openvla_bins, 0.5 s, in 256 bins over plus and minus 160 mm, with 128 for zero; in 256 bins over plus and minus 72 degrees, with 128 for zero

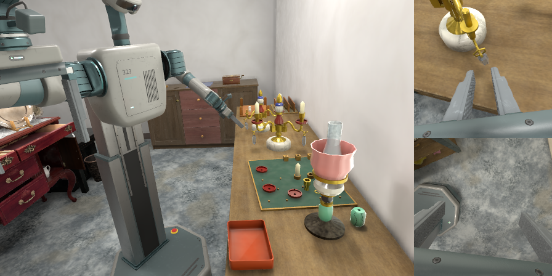R -284 19 430, 9 92 37, -61 34 -72, 128. L 214 -83 1572, 70 58 41, 23 35 -91, 28. Base. Camera 594, -9 -92 -37

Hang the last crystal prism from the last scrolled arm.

128 128 128 128 128 128 255 114 117 120 128 128 128 57 128 128 128
